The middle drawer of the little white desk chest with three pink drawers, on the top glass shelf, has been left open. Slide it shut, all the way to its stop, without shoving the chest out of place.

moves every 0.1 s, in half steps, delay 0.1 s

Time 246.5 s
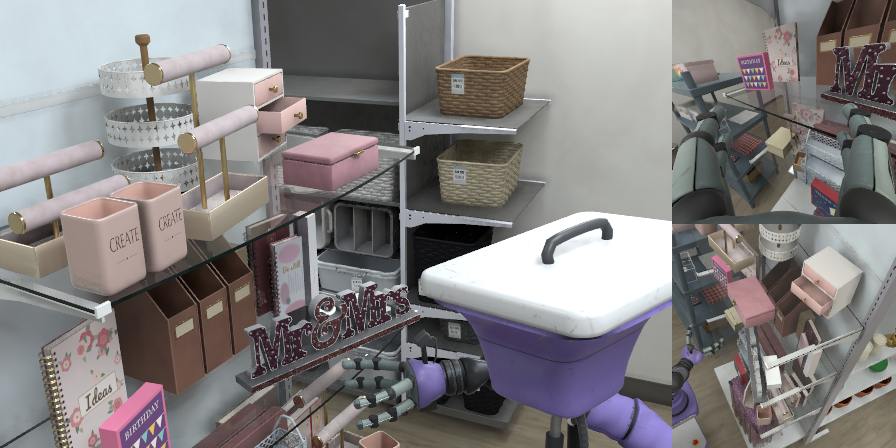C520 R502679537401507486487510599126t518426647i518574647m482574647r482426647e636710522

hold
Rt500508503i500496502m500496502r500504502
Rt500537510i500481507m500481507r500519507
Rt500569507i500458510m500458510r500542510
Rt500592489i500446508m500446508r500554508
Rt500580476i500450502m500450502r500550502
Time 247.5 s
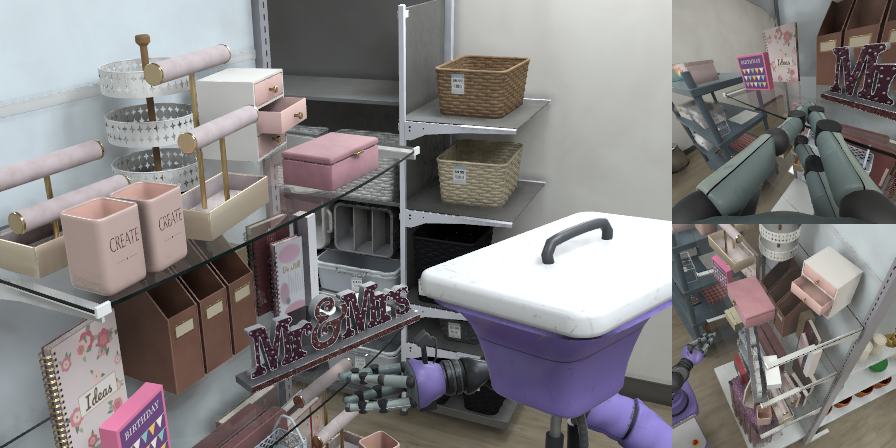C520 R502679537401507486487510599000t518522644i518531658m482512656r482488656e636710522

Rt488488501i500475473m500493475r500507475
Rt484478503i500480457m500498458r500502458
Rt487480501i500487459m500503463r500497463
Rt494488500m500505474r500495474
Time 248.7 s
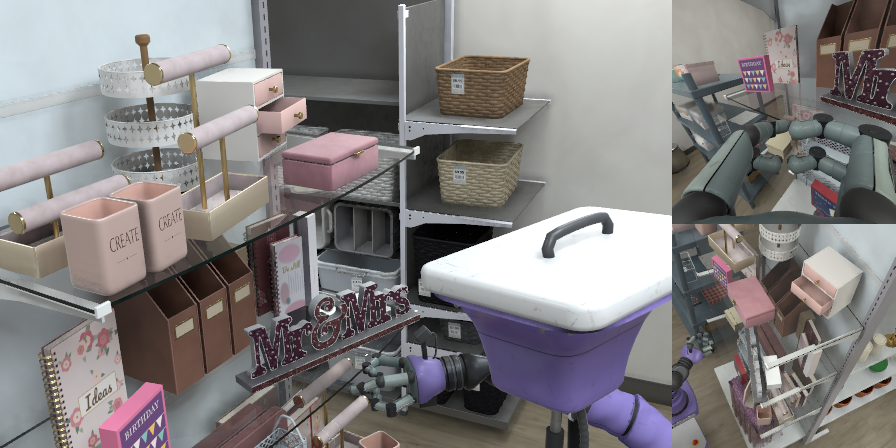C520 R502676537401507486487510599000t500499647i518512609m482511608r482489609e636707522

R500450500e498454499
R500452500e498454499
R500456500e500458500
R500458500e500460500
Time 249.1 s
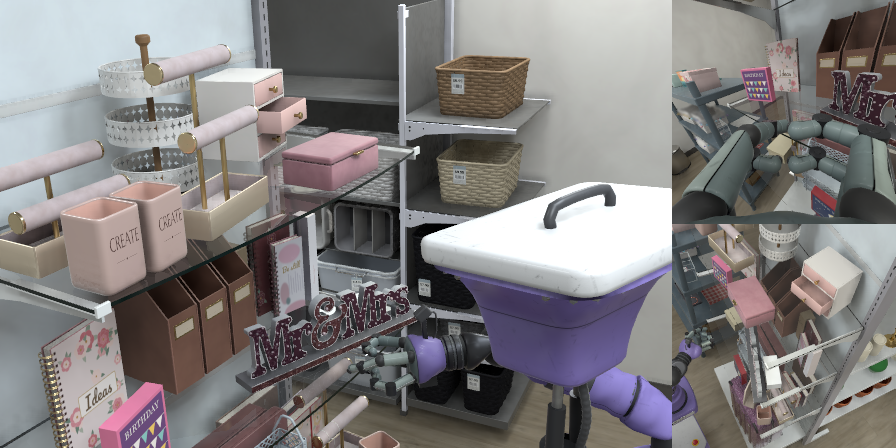C520 R502666537401507486487510599000t500500647i518511609m482511608r482489609e635698521

R500462500e500462500
R500462500e500462500
R500462500e501462502
R500460500e500460500
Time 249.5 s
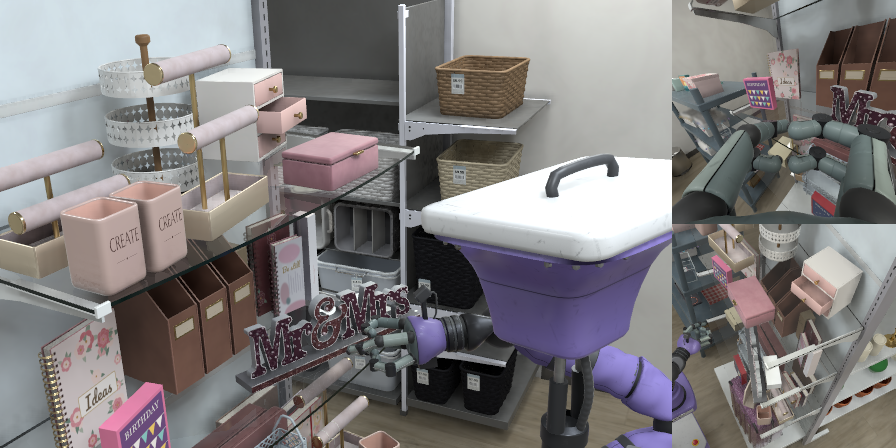C520 R502657537401507486487510599000t500500647i518511609m482511608r482489609e635689521

R500458500e500460500
R500462500e500462500
R500462500e500462500
R500462500e500462500
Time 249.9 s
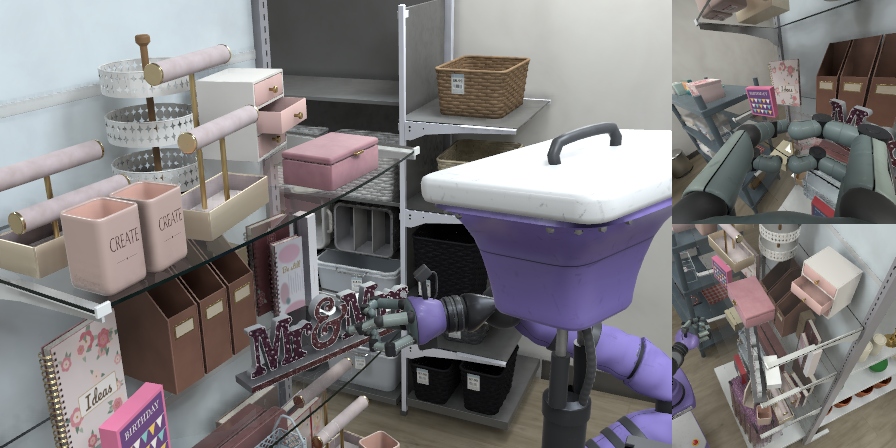C520 R502648536401507486487510599000t500500647i518511609m482511608r482489609e635680521

R500462500e500462500
R500462500e500462500
R500462500e501462502
R500460500e501462502
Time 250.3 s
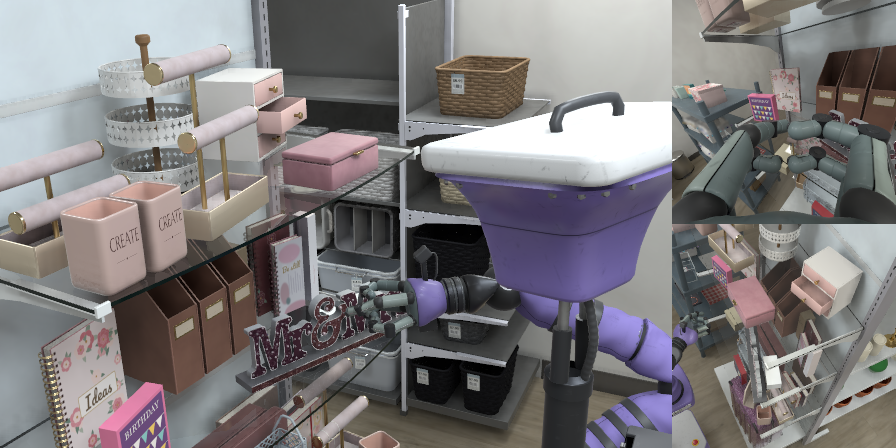C520 R502640537401507486487510599000t500500647i518511609m482511608r482489609e635671521

R500460500e500462500
R500468500e502466499
R500478500e504472501
R502488499e502484501
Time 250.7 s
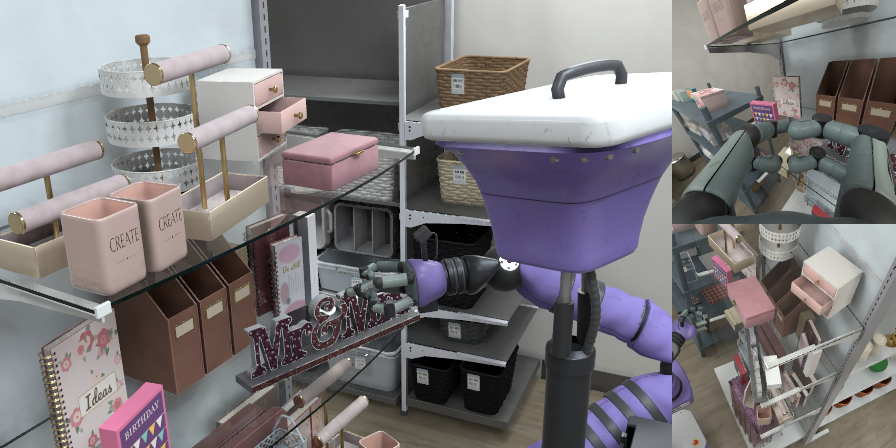C520 R502632536401507486487510599000t500500647i518511609m482511608r482489609e635663522

hold
R500498500
hold
hold
R500496500
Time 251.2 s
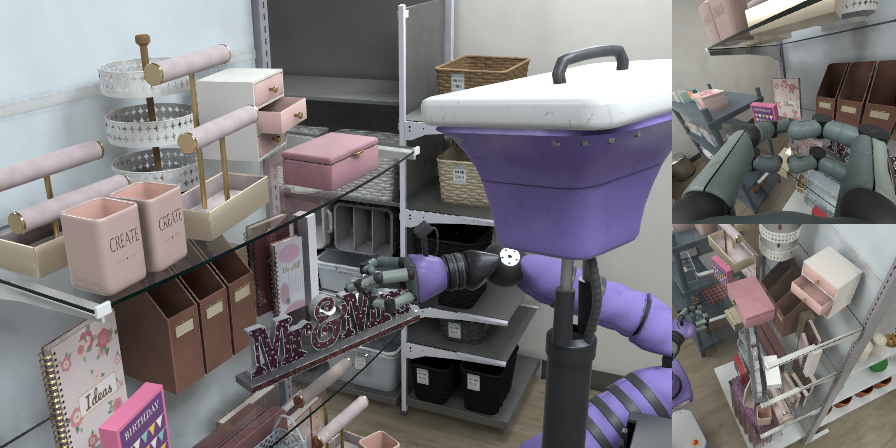C520 R502630537401507486487510599000t500500647i518511609m482511608r482489609e636661522

R504482507501498502500
R509464516
R514440527503496503500
R520420532504494507500
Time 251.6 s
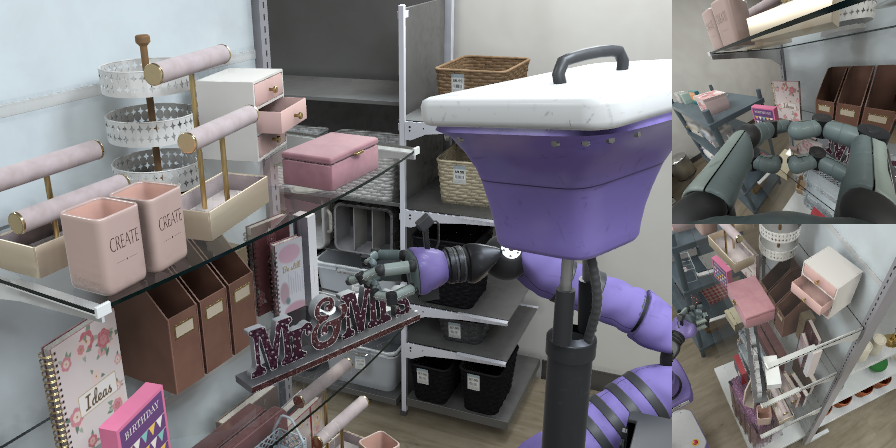C520 R503626538401506485486510599000t500500647i518511609m482511608r482489609e635660523

R522412539504496507500
R522412541504500505500
R518412541504504505500
R514410542503508503500e469462507
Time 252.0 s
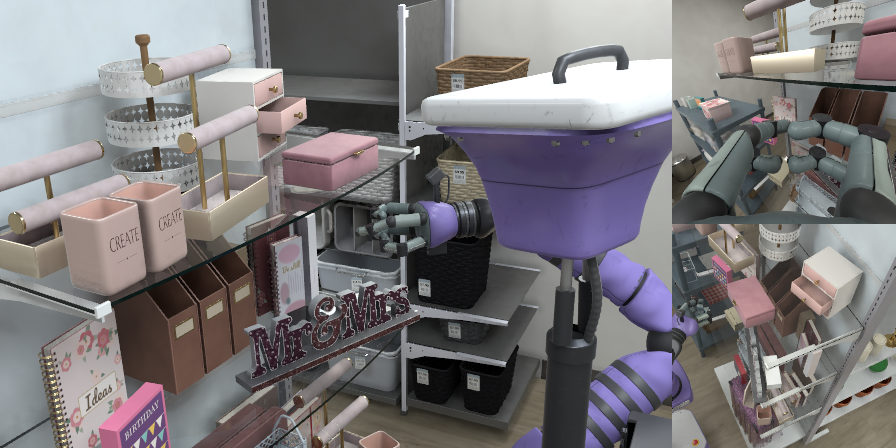C520 R508607547402503483483506598000t500500647i518511609m482511608r482489609e630654527

R509412545502514501500e463454496
R505414546502518501500
R501420546502524499500
R494428545501530498500
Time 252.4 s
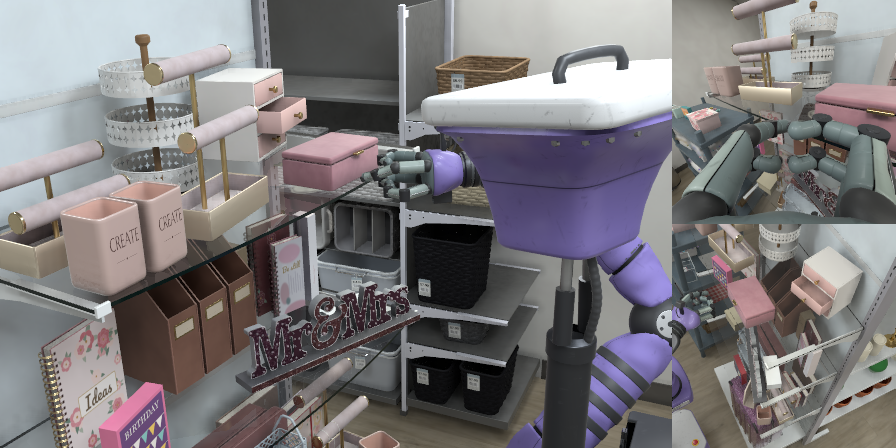C520 R510588557400502492492503600000t500500647i518511609m482511608r482489609e622644526

R488438543501534496500
R484446544499534496500
R482454547499534496500
R479462550498534494500
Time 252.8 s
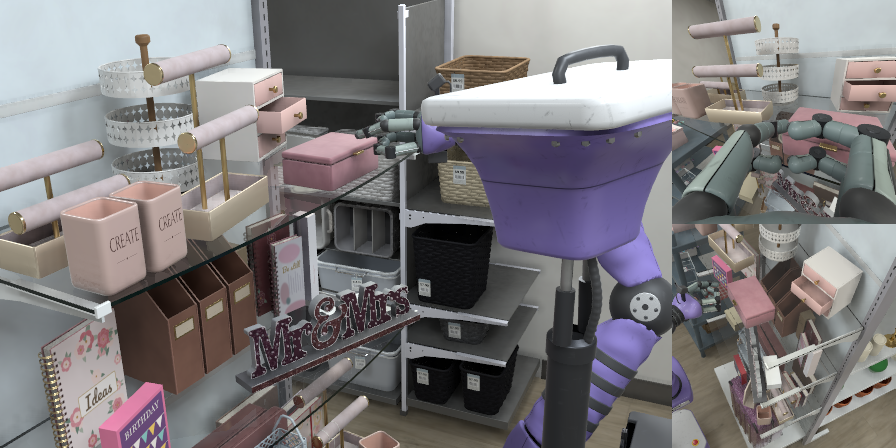C520 R508574568402505516517503599000t500500647i518511609m482511608r482489609e610631517

R473470552498534494500
R470476555498534494500
R467482560498534494500
R464486563498534492500
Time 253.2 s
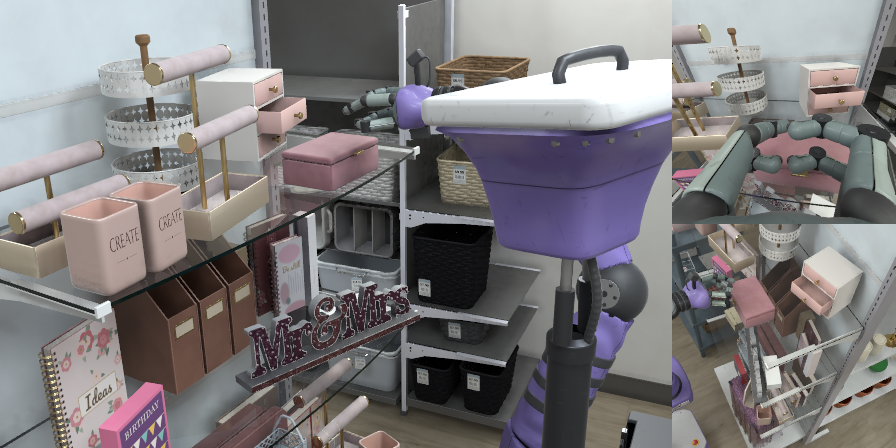C520 R503567580409511541541503591000t500500647i518511609m482511608r482489609e594621510

R461492568498534492500
R458500571498532492500
R459504572498532492500
R459508572498532492500
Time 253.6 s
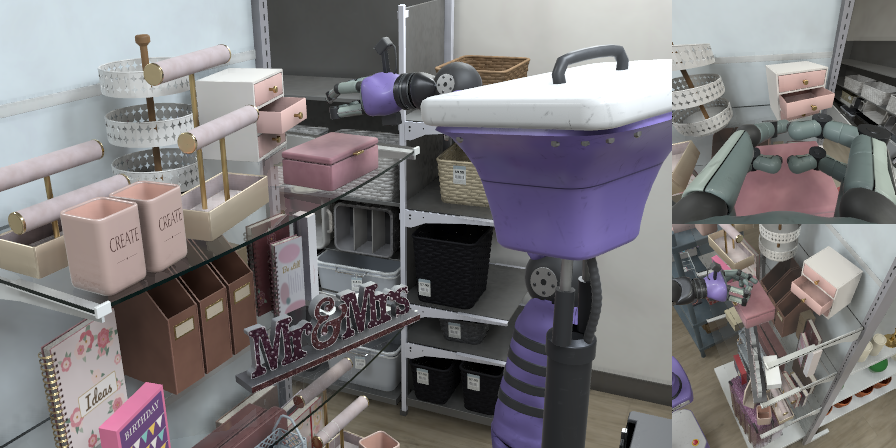C520 R495565596423517562563501578000t500500647i518511609m482511608r482489609e574615509

R461512568500528494500
R465512560500526494500
R477510544501520496500
R485508527499510498500
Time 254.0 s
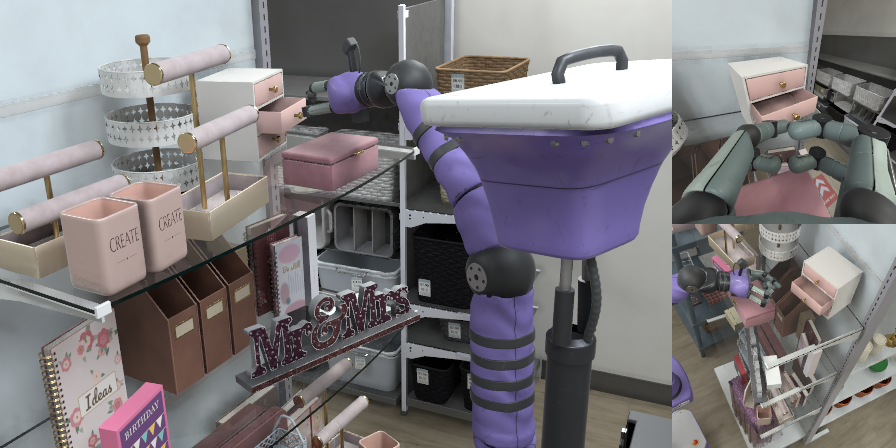C520 R487568611440522577578498562000t500500647i518511609m482511608r482489609e554614513

R497502511500504500500
hold
hold
R500498500
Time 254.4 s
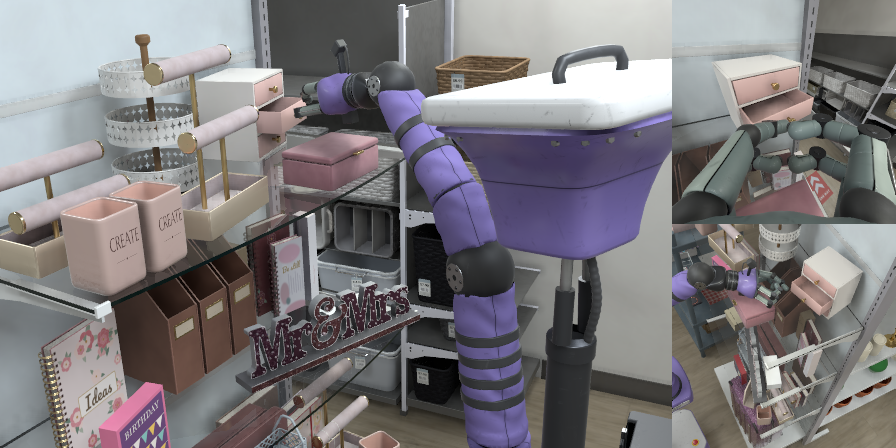C520 R485569615444523579581497558000t500500647i518511609m482511608r482489609e549614514

hold
hold
R493512506498498499500
R483524513495496497500
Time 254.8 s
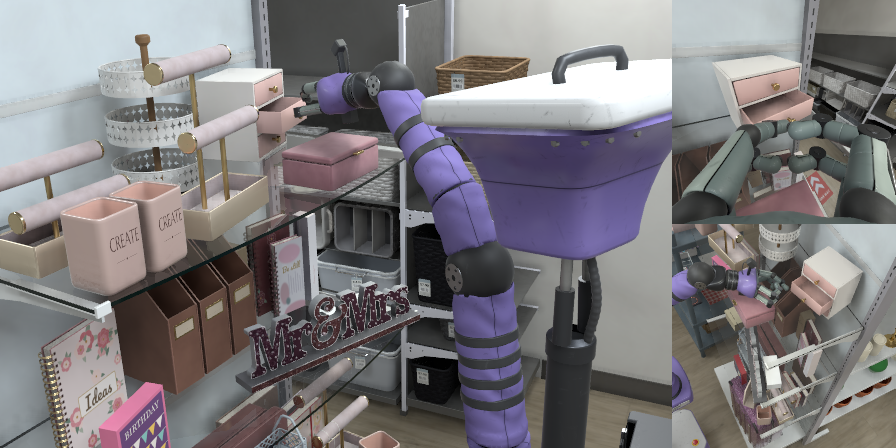C520 R485569615444523579581497558000t500500647i518511609m482511608r482489609e549614514

R472528517493496496500
R467526514488494495500
R467520514488492495500
R467512514491490496500
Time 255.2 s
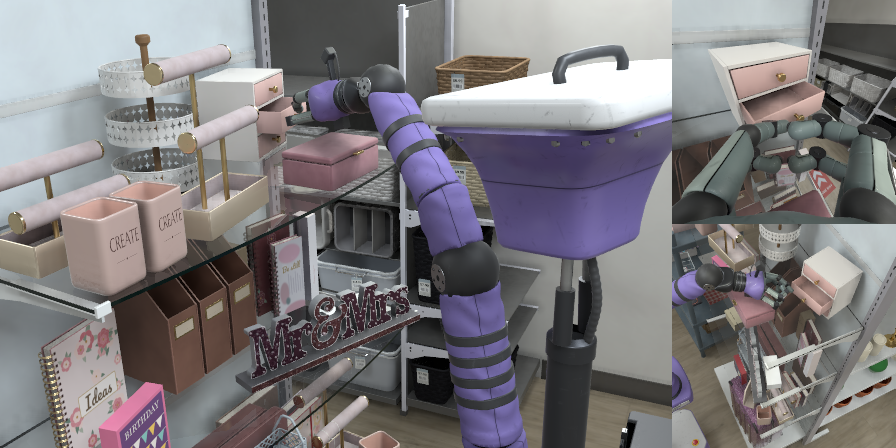C520 R479575618442529576579498561000t500500647i518511609m482511608r482489609e542615518

R466506512493488498500
R468502511498488501500
R472500510499492502500
R477498507499494502500
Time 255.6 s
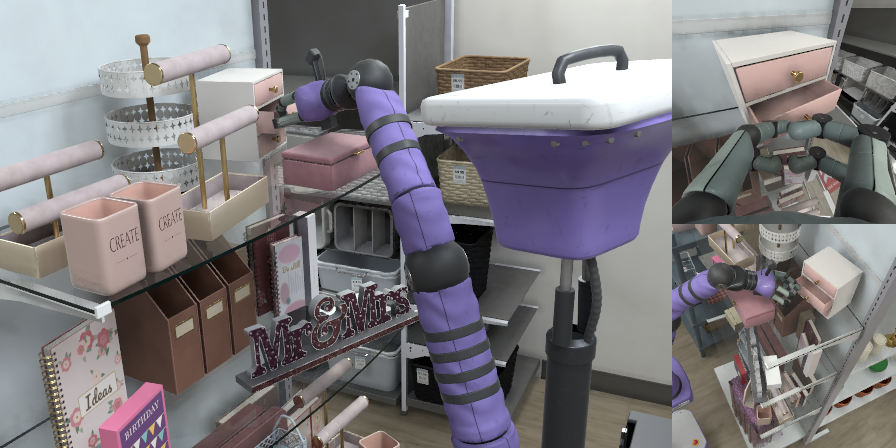C520 R472577620436534569574500568000t500500646i518511609m482511608r482489609e534619528

R478500509501494502500
R481502508
R487500504503498503500
R488498503
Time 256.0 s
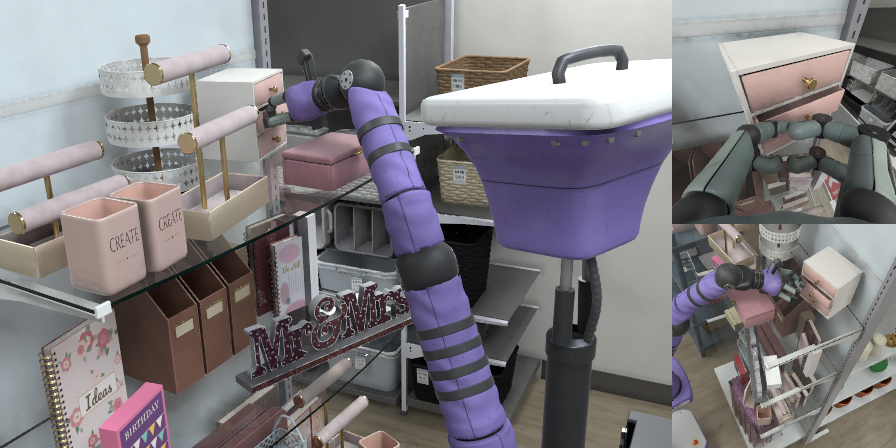C520 R467577622434533567571501570000t500500646i518511609m482511608r482489609e531622535

R492498502
R493500504501500502500
R492500502
R496498499
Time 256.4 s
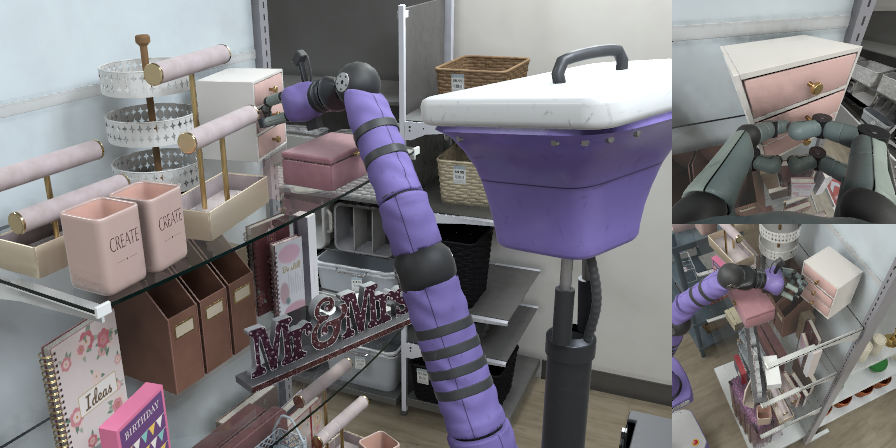C520 R464577623432531567571502571000t500500646i518511609m482511608r482489609e531622534

hold
R498500501
Rt500499501
R498500501
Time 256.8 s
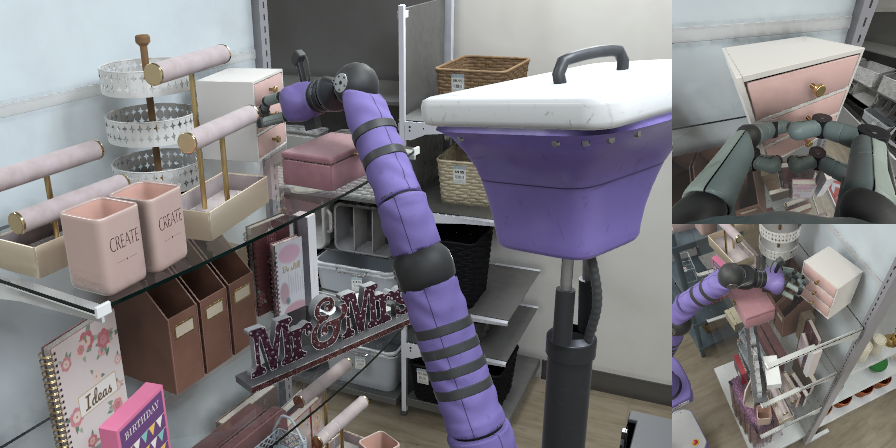C520 R464577623432531567571502571000t500501646i518511609m482511608r482489609e530623535

hold
Rt500498501
R500500500
R512498497501498502500t500497501
R524492491502498501500
R546482478504500501500t500499500
R558480469502500501500t500501500
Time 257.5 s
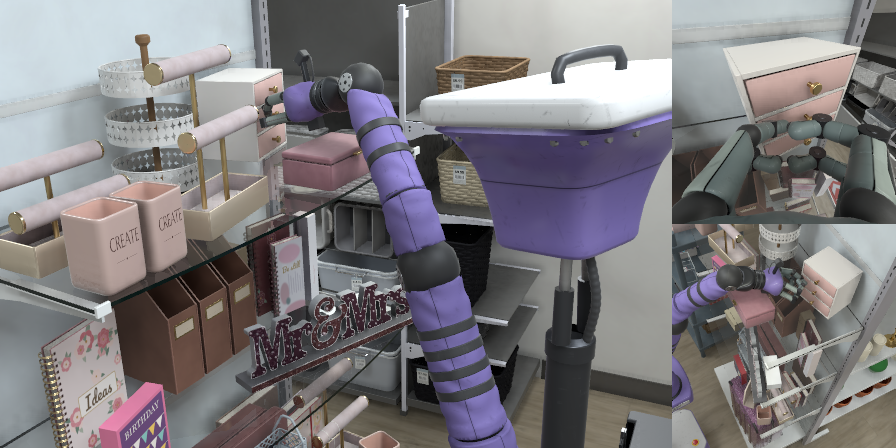C520 R466576622431530566570502571000t500499647i518511609m482511608r482489609e533621532

R561478459503500503500
R560478455503500503500
R555478453502500501500
R551478452502500501500
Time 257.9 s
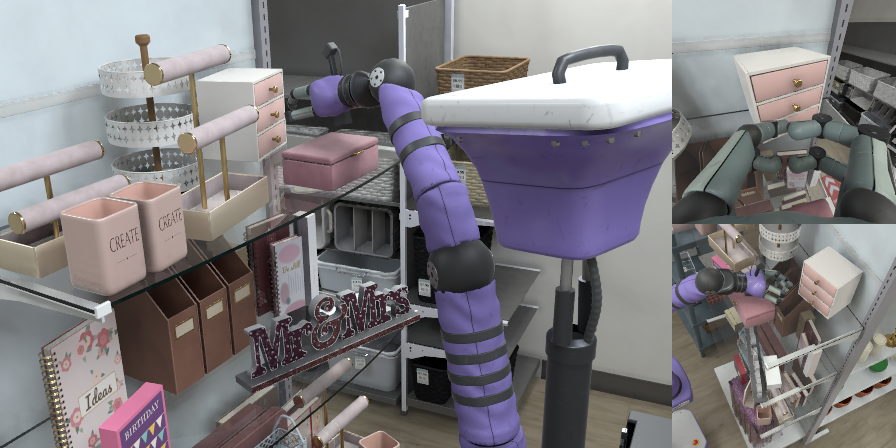C520 R479571614431526567570501572000t500500647i518511609m482511608r482489609e545615519

R544480452502500501500
R540484453502500501500
R528488467
R515492481
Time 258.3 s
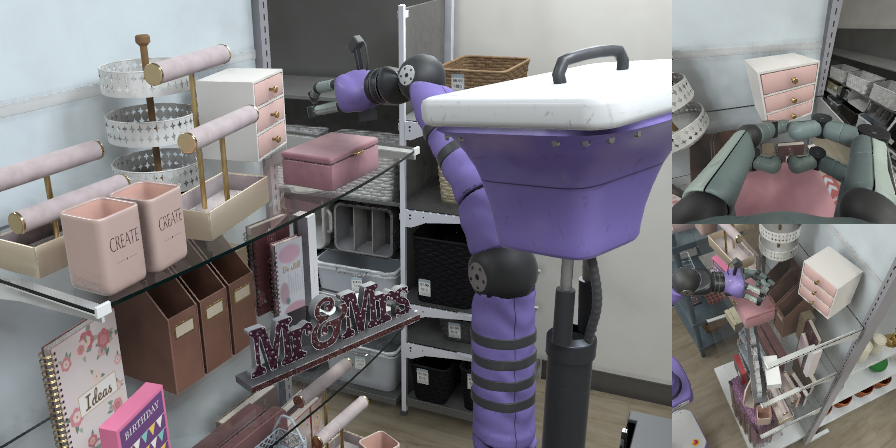C520 R489567603430524568570501572000t500500647i518511609m482511608r482489609e558614511

R504498491500500500500
hold
R502498499
hold
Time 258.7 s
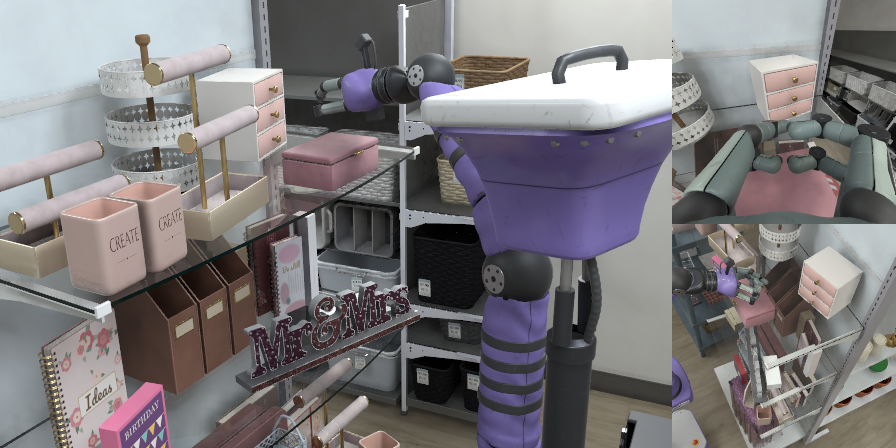C520 R492566600430523568570501572000t500500647i518511609m482511608r482489609e561614509

hold
hold
hold
R500500500
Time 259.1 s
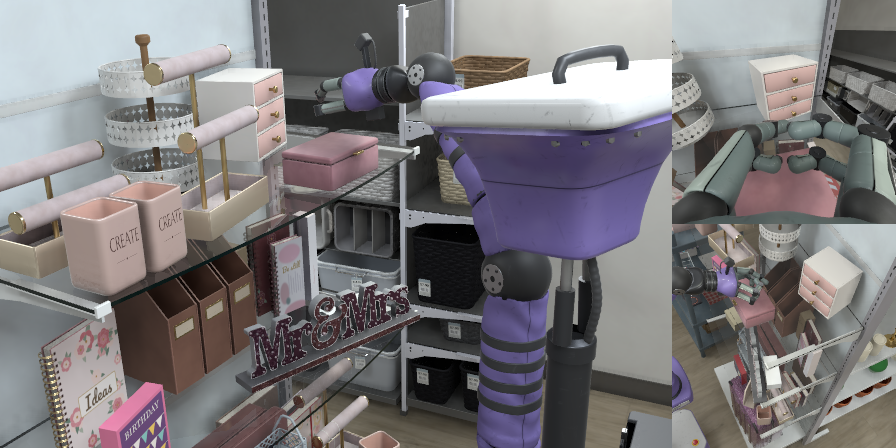C520 R492566600430524568570501572000t500500647i518511609m482511608r482489609e561614510

hold
hold
hold
hold
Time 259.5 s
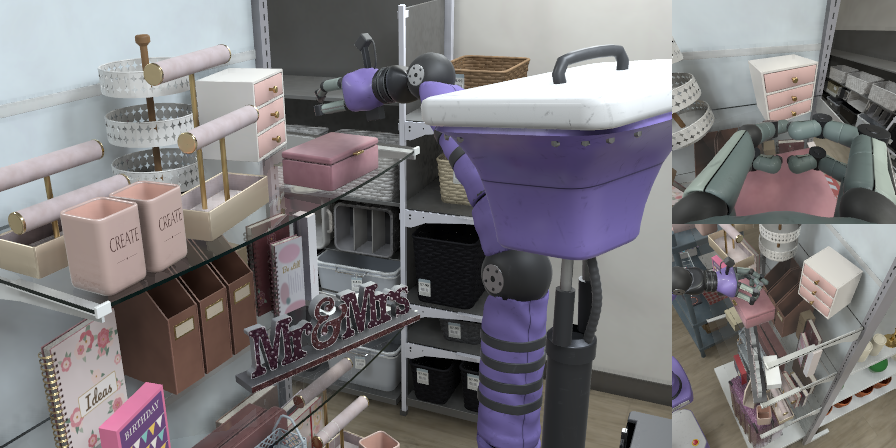C520 R492566600430524568570501572000t500500647i518511609m482511608r482489609e561614510

hold
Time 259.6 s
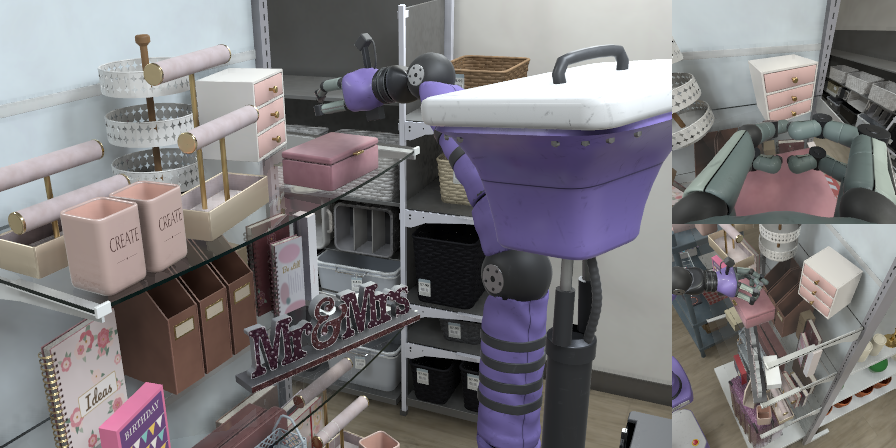C520 R491566600430524568570501572000t500500647i518511609m482511608r482489609e561614510

hold
hold
hold
hold
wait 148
done
